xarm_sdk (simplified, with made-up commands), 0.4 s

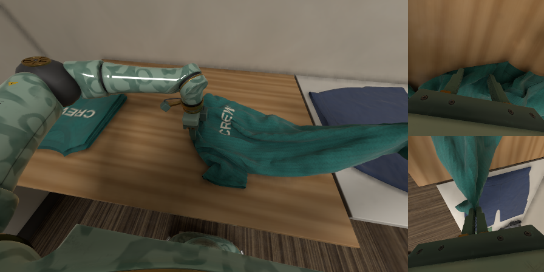R 413 -388 259, 25 -29 -92, 97 7 24, 4. L 511 95 22, 0 0 -100, 100 0 0, 54. Base. Head 9 54. Camera 189 11 447, 58 9 -81, 15 -99 0
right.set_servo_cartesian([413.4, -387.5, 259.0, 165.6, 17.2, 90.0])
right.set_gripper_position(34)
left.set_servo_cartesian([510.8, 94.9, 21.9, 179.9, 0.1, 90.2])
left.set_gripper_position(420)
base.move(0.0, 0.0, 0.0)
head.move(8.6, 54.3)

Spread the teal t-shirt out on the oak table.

right.set_servo_cartesian([413.4, -387.7, 259.1, 165.6, 17.3, 90.1])
right.set_gripper_position(0)
left.set_servo_cartesian([510.8, 94.6, 19.6, 179.9, 0.2, 90.2])
base.move(0.0, -0.1, 0.0)
